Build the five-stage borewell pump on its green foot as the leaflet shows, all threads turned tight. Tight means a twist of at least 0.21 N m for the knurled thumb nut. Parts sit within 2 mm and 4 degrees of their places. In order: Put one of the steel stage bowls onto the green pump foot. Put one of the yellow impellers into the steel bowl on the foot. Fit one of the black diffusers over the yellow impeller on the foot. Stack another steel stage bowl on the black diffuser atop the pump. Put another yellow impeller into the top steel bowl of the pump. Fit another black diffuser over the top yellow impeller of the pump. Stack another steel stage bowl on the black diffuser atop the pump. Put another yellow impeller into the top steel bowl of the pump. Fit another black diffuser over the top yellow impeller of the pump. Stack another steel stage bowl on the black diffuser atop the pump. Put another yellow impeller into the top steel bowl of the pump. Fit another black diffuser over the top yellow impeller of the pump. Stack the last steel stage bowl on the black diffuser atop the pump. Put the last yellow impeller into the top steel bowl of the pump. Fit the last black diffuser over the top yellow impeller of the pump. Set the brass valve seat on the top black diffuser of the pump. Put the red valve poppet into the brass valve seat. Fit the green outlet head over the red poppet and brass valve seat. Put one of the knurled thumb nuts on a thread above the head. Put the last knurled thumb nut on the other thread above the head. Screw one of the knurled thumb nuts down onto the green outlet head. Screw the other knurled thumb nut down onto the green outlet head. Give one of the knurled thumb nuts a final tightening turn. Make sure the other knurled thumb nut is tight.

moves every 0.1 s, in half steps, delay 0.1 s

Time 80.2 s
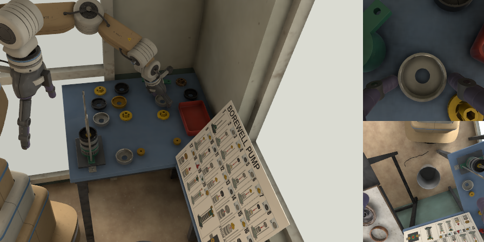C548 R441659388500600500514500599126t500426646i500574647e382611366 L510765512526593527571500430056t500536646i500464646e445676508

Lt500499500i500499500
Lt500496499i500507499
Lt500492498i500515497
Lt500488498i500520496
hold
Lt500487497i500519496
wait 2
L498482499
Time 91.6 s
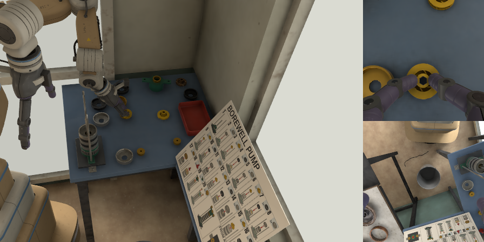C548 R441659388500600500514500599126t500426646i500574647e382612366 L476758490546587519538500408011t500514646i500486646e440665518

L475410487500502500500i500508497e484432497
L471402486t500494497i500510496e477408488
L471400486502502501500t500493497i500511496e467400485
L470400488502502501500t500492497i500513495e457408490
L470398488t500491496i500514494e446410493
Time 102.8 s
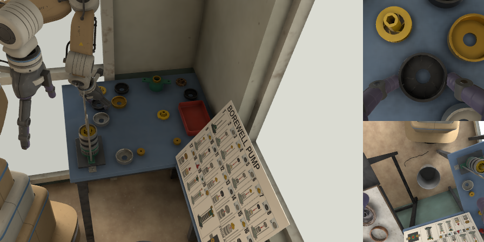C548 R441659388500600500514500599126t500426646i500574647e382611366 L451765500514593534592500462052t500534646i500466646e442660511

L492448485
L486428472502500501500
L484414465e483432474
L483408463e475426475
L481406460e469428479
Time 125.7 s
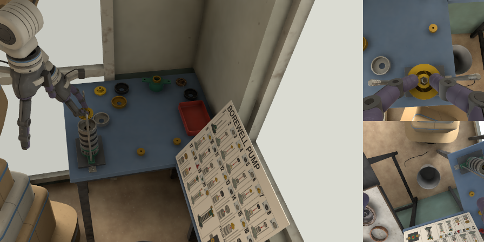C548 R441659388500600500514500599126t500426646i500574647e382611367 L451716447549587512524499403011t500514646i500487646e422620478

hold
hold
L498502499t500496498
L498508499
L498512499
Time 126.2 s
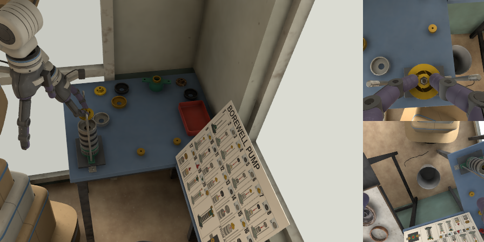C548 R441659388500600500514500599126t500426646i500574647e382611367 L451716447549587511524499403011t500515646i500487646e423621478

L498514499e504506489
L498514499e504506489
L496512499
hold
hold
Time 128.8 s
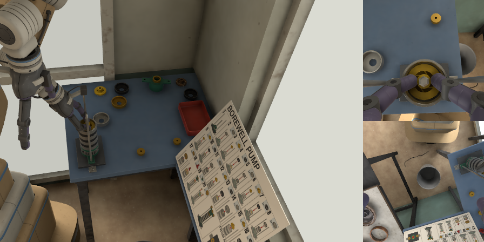C548 R441659388500600500514500599126t500426646i500574647e382612367 L451731447549586513526500404016t500517645i500485646e430630468

L496468499
L491442495502498501500i500498500
L484418492501496503500
L482402492e444446543
L486400491499498502500t500507501i500493501e444452543
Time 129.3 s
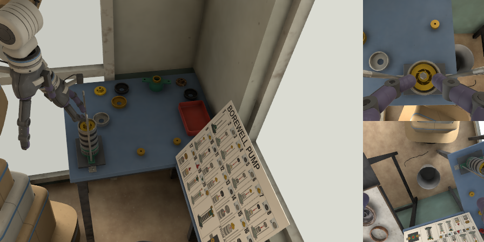C548 R441659388500600500514500599126t500426646i500574647e382612367 L448714446548587514528500404018t500518645i500483646e420619476

L498410493499502502500t500519501i500481501e457466543
L513436500500508500500t500521500i500478500
L530466506501516498500
L544498512501522496500
L560528517501526496500t500502500
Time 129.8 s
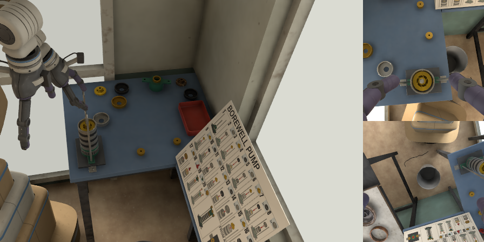C548 R441659388500600500514500599126t500426646i500574647e382612367 L454701446549587508517500402062t500540646i500461647e416616487

L570550523501530496500i500499500
L575556529500528494500
L578556532500526494500e547556555
L579552534500522494500e540558557
L580548539498518493500e534562562
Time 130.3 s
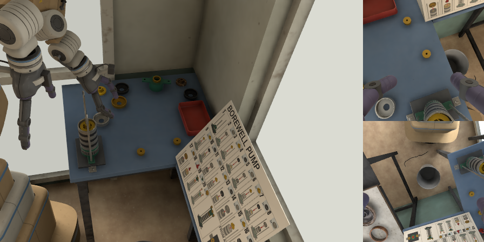C548 R441659388500600500514500599126t500426646i500574647e382612367 L476716453552585496492500400064t500541646i500460646e429630501

L582544544497516495500e528564562
L586540547499514496500e526576563
L586536547500512494500e520574553
L585534549500510494500e517574545
L584532551499508496500
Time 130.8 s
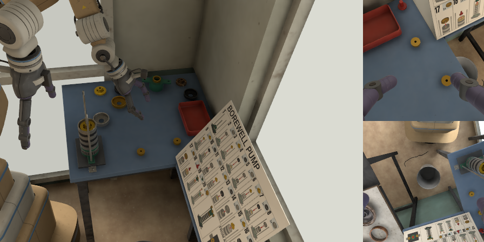C548 R441659388500600500514500599126t500426646i500574647e382611366 L500727466554584489480500402064t500541646i500460646e435648516

L584530551499506496500
L586528553499506496500
L582528557497504495500
L579528560498502493500
L574528562
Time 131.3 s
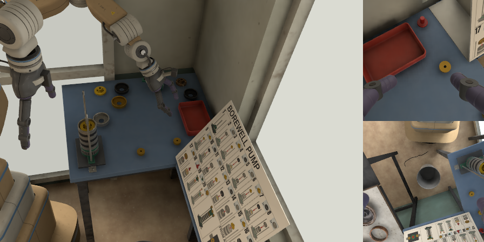C548 R441659388500600500514500599126t500426646i500574647e382611366 L523736481555583486476500403064t500541646i500460646e439659517

L566528568
L562528575499498496500
L547528581500494494500
L532530588500490494500
L513530595499486496500
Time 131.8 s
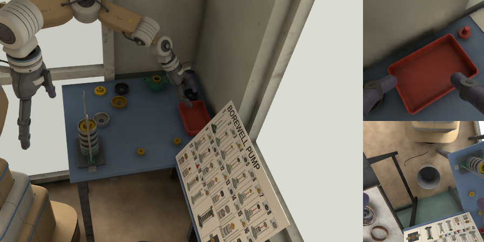C548 R441659388500600500514500599126t500426646i500574647e382611366 L538745503557581488479500402064t500541646i500460646e443671513

L497532594499486496500
L490540587499488496500
L490548575499490496500
L496550549501496496500
L499542523501502496500
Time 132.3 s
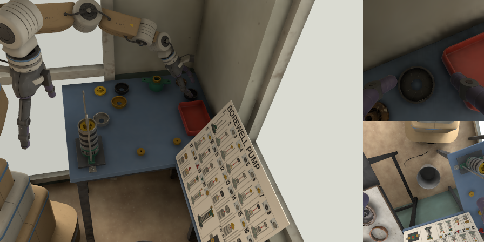C548 R441659388500600500514500599126t500426646i500574647e382611366 L538758525560580492488499401064t500541646i500460646e442684515

L496522505
L494504498
L494496498501500498500
hold
hold
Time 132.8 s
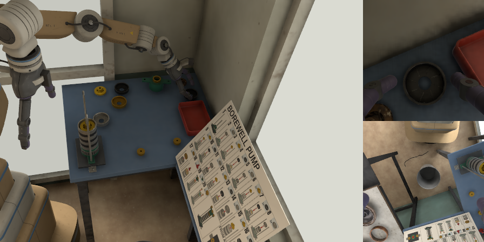C548 R441659388500600500514500599126t500426646i500574647e382611366 L538761526561579492487500401064t500541646i500460646e442689513

L490498497
L486502498
L488508498
L490514497t500495500i500505500
L495512496
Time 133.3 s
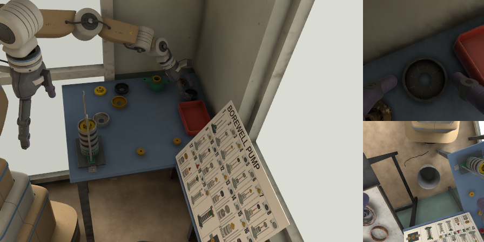C548 R441659388500600500514500599126t500426646i500574647e382611366 L537764526561579492487500401064t500541646i500460646e441688515

L495508496t500495500i500505500
L495504496t500495500i500505500
Lt500495500i500505500
Lt500498500
Lt500494499i500510498
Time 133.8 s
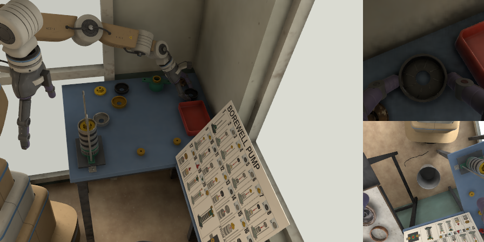C548 R441659388500600500514500599126t500426646i500574647e382611366 L538766526561579492487500401052t500535646i500465646e442692512

Lt500490498i500516497
L493496496
Lt500489498i500516497
hold
L492494498
L494482498
L496466499501500498500
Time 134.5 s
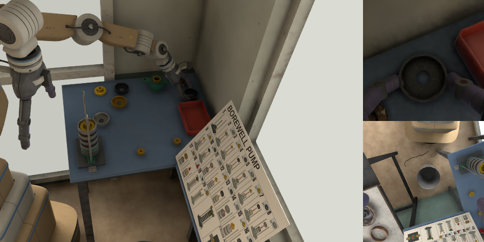C548 R441659388500600500514500599126t500426646i500574647e382611366 L537766526561579492487500401051t500534646i500466646e442690514

L501442498501504498500
L506420496501508498500
L507406492501510498500
L502400486500510500500
L490402478501506504500
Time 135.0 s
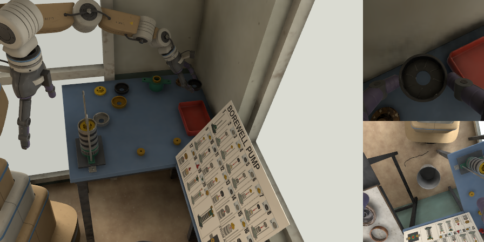C548 R441659388500600500514500599126t500426646i500574647e382611366 L540748525562578489481501402051t500534646i500466646e441676518

L480406466501502509500
L461424453502496513500
L443444441503490518500
L431460433503484522500
L428472430503482522500e496462488
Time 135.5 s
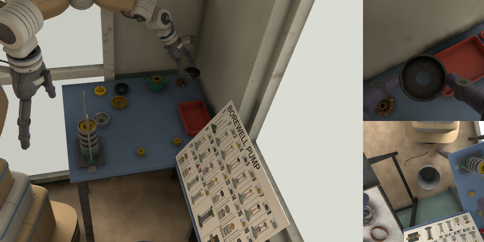C548 R441659388500600500514500599126t500426646i500574647e382611366 L530728513554584492484500401051t500534646i500466646e436657521

L429476428501480521500e499472483
L429476426500480519500
L431472423501478517500
L433470421499478515500
L435470422499478508500
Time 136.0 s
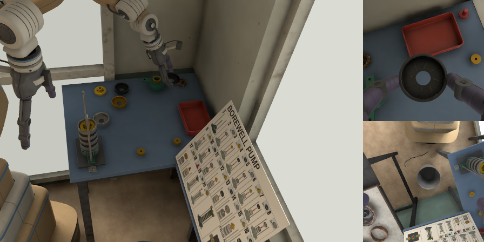C548 R441659388500600500514500599126t500426646i500574647e382611366 L512721495541591502503500400051t500534646i500466646e435648516

L433466423499480502500e497464470
L429466433501484492500e487462483
L425464440504488482500e482462492
L431468454504498474500e478464497
L440474464503506472500e473462498
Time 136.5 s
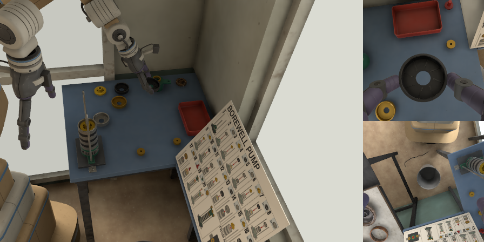C548 R441659388500600500514500599126t500426646i500574647e382611367 L494712478548587509517501401051t500534646i500466646e430638514

L459488472501514477500e480478504
L476498477502522486500
L488500486500516494500
L494498494
hold
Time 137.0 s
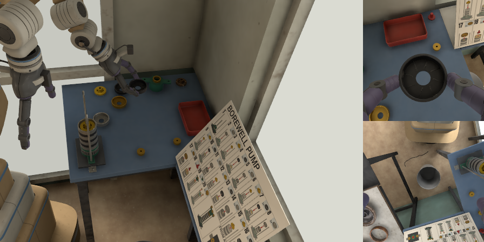C548 R441659388500600500514500599126t500426646i500574647e382612367 L487711472562579503505500400051t500534646i500466646e427635516

hold
hold
hold
B497498501
B488490503
B476480507
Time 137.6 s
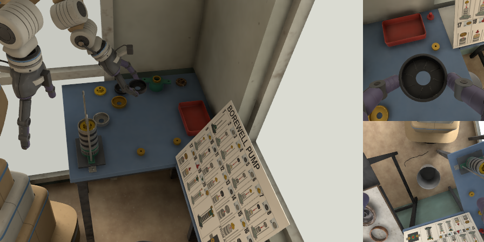C548 R441659388500600500513500599126t500426646i500574647e382612366 L486711472561579503505500400051t500534646i500466646e426635516

B466473510
B462470511
B463470511
L503502503500500500500 B470476509
B480484506
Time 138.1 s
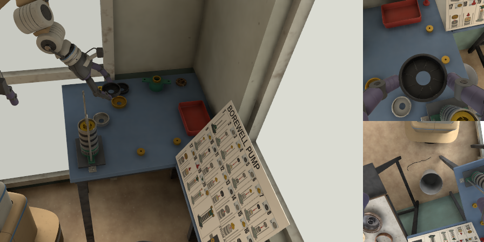C548 R420659377500600500510500600126t500426646i500574647e362612354 L462710464562579505509500400051t500534646i500466646e401635505

L504500501
hold
hold
hold
hold
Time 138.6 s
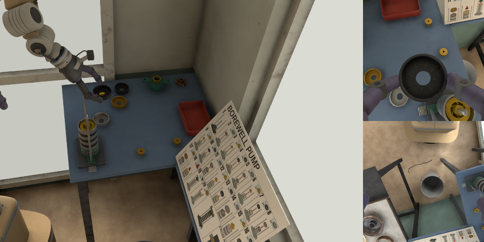C548 R418660377499600500509500600126t500426646i500574647e360612352 L460711463561579506509500400051t500534646i500466646e398635504

hold
hold
hold
hold
hold
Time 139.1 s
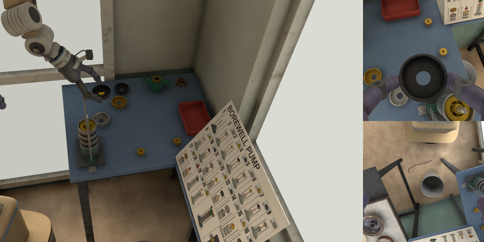C548 R418659376500600500509500600126t500426646i500574647e360612352 L459711463562579506509500400051t500534646i500466646e398635503

L497462497500498500500
L495432496500494500500
L487438487500494500500
L478456476500494500500e483462467
L460472455502494501500e482450446
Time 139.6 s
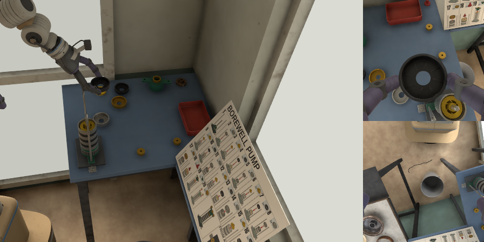C548 R418659376500600500509500600126t500426646i500574647e360612352 L458700461561579507513499401051t500534646i500466646e393628500

L441480435502492501500e486452428
L436492431500492500500e488460422
L442506439500492500500e484464421
L461526460499492502500e498482436
L480544479499494502500
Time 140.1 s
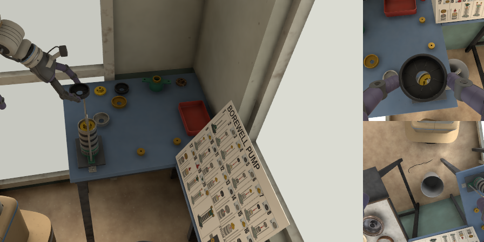C548 R418659376500600500509500600126t500426646i500574647e360612353 L444698446561578512520500402051t500534646i500466646e389617480

L501564492499494502500
L513574500500494500500
L516564503500494500500
L514544502
L506522502
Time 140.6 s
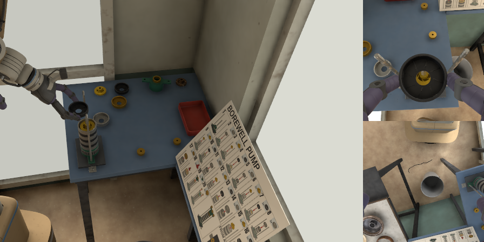C548 R418659376500600500509500600126t500426646i500574647e360612352 L446716445559579516526500403051t500534646i500466646e401626472

L499506502
hold
hold
hold
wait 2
L497496497500498500500
